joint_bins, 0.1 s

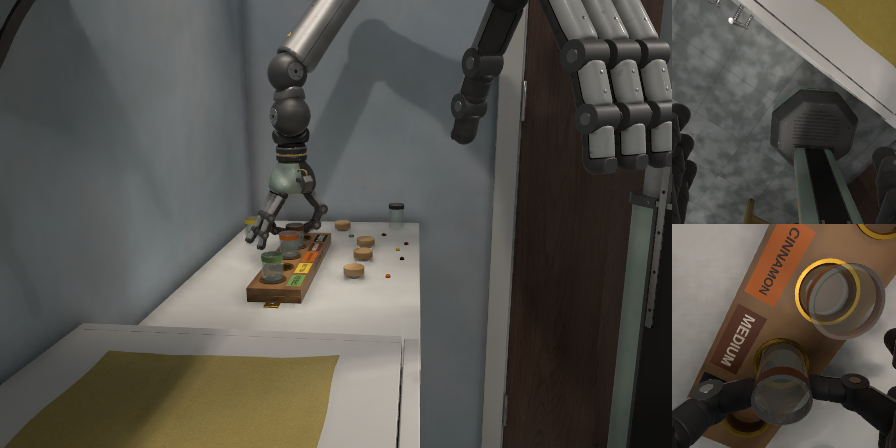R joints 55 80 -106 88 -39 -4 95, 319 -557 50, 0 1 -100, 100 5 0, 30, tips 0 -26 129, 23 78 145, 0 22 131, -23 85 143. L joints 107 47 -114 124 -75 4 -105, 433 219 321, 0 0 -100, 0 -100 0, 126, tips 0 76 145, 23 -74 147, 0 -74 147, -23 -74 147. Torso joints 885. Base. Camera 711 522 360, -40 -88 -25, -91 41 -2

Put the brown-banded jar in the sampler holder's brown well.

128 128 128 128 128 128 128 64 128 128 128 128 128 128 128 129 127 128 128 128 128 128 128 128 128 128 128 255 128 128 128 128 128 128 128 128 128 128 128 128 128 128 128 128
